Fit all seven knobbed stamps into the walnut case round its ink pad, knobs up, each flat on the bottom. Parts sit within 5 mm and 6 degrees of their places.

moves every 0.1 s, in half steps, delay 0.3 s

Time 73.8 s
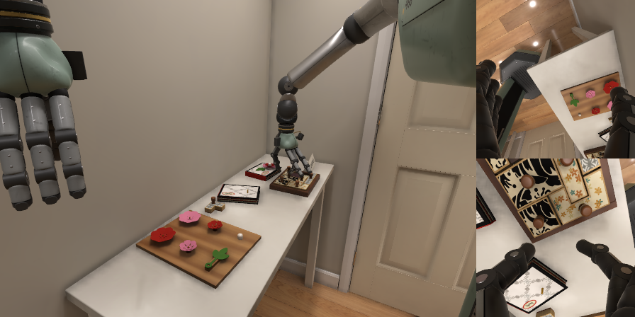C518 R542591486500600498564499423048t500466645i523602630m500532647r477600632e595468475 L440528325500600500450500587126t500576645i523426647m500426647r477426647e468431260

R404500449501478502500
R404502449503480500500e407514482
R407502452503480500500e400510477
R404500449501480502500
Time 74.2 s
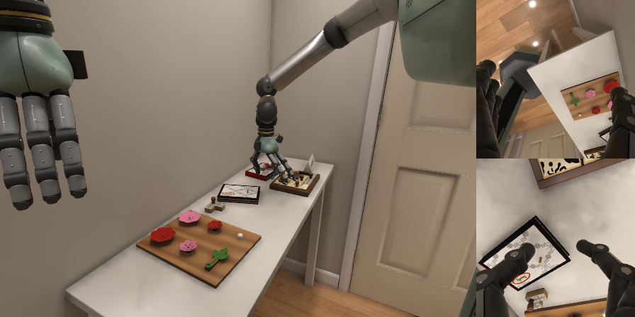C518 R524592477500600498574499432048t500466645i523602629m500532647r477602629e582471475 L440528325500600500450500587126t500576645i523426647m500426647r477426647e468431260

R408500451500482500500
R410502450500484500500
R407500449501484502500
R411500451501486502500
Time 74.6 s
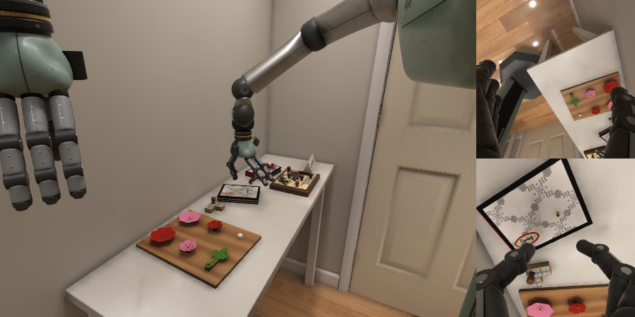C518 R501593465500600499584499446048t500466645i523602629m500532647r477603629e558474469 L440528325500600500450500587126t500576645i523426647m500426647r477426647e468431260

R430500463501490502500
R452500473500494500500
R478498487
hold
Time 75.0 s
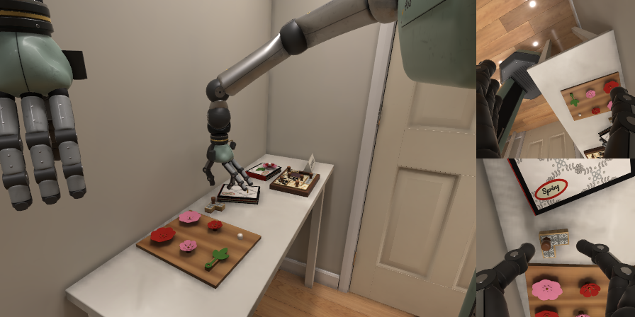C518 R482594456500600500589500454048t500466645i523602629m500532647r477603629e542477459 L440528324500600500450500587126t500576645i523426647m500426647r477426647e468431260

hold
hold
hold
hold
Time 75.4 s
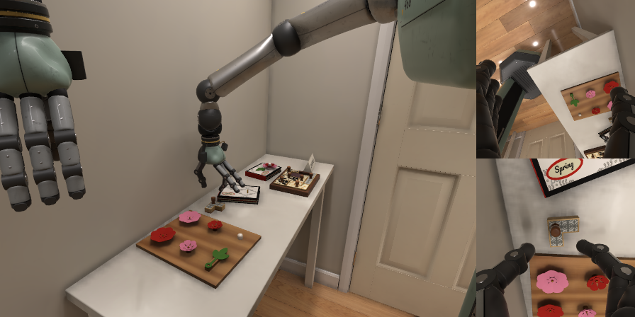C518 R479594454500600499589500455048t500466645i523602629m500532647r477603629e539478457 L440528324500600500450500587126t500576645i523426647m500426647r477426647e468431260

hold
hold
R504500499
hold
hold
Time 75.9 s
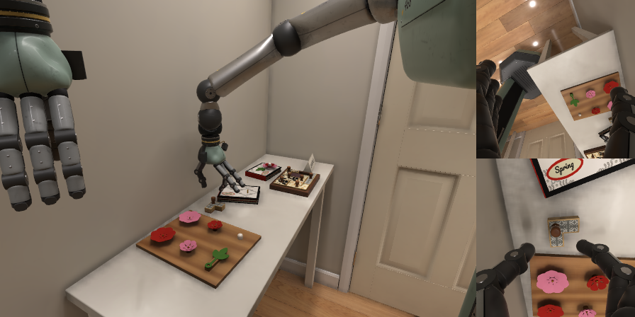C518 R479594455500600499589500455048t500466645i523602629m500532647r477603629e539478457 L440528324500600500450500587126t500576645i523426647m500426647r477426647e468431260

hold
R502512499t500503500m500496500
R502528499t500507500m500492500
R503540498500498500500t500510500m500489500
R503542498t500512500m500488500
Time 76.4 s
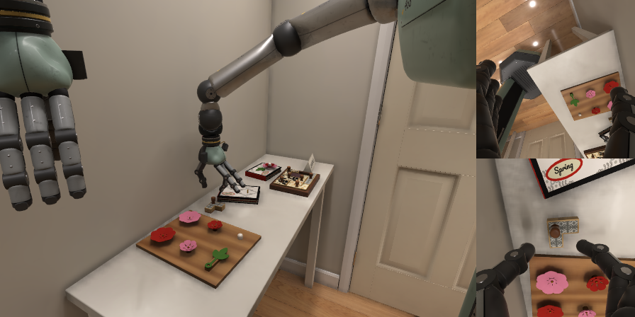C518 R479594455500600499589500455048t500466645i523602629m500532647r477603629e539478457 L440528324500600500450500587126t500576645i523426647m500426647r477426647e468431260

R503534500t500512500m500488500
R502522499501500502500t500511500m500494500
R502510499t500505500m500494499
Rt500505500
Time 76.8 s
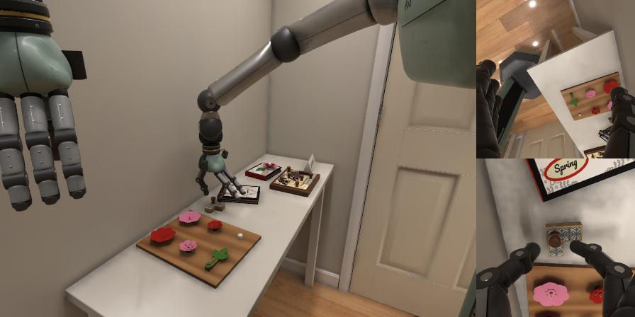C518 R479603455500600499590499456027t500476645i523602629m500521647r477603629e537484453 L440528324500600500450500587126t500576645i523426647m500426647r477426647e468431260

Rt500502499i500499501m500493498r500499501
Rt500506498i500495504m500488496r500495504
Rt500509496i500494505m500483493r500494505
Ri500494505m500486494r500494505
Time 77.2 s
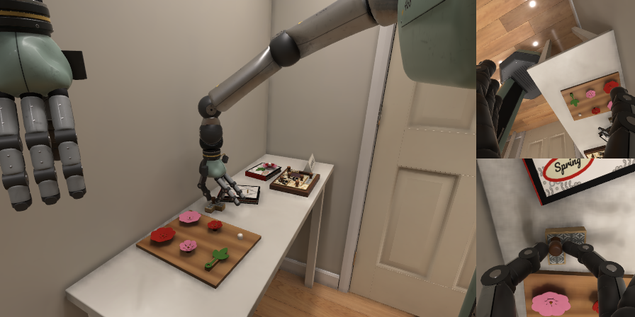C518 R479605455500600500590500456013t500484645i523602629m500515647r477603629e537485453 L440528324500600500450500587126t500576645i523426647m500426647r477426647e468431260

Ri500494505m500487495r500494505
Rt500508497i500494505m500488495r500494505
Ri500493505r500493505
Ri500493504r500493504
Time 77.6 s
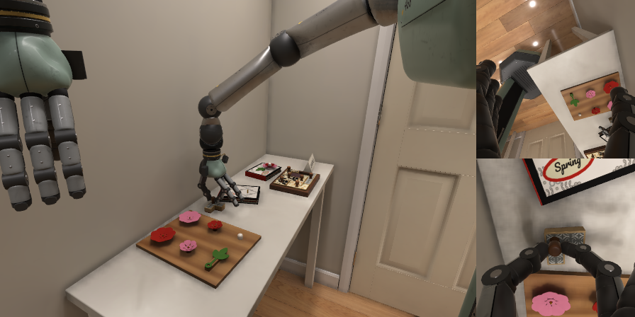C518 R479605455500600500590500456011t500484644i523597634m500512646r477597634e537485453 L440528324500600500450500587126t500576645i523426647m500426647r477426647e468431260

R502494499t500507498i500495503m500489496r500493504
R502476499i500494503r500493504
R503452500i500493504r500493504
R507426502500506500500r500493504
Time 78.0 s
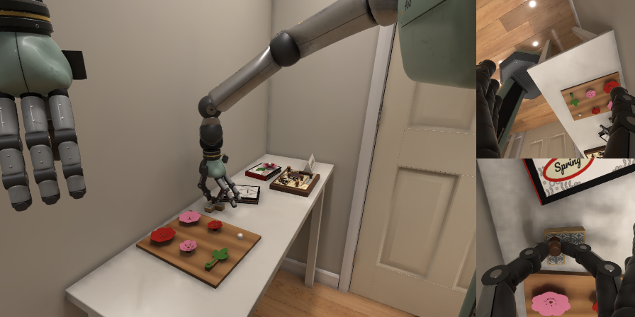C518 R479605455500600500590500456011t500484644i523588640m500512646r477588640e537485453 L440528324500600500450500587126t500576645i523426647m500426647r477426647e468431260

R514410505500512500500t500506497i500495503m500490496r500494503
R530422517500518500500t500506498m500491497
R547442530500522500500t500505498e542462536
R570470543499528498500i500500499
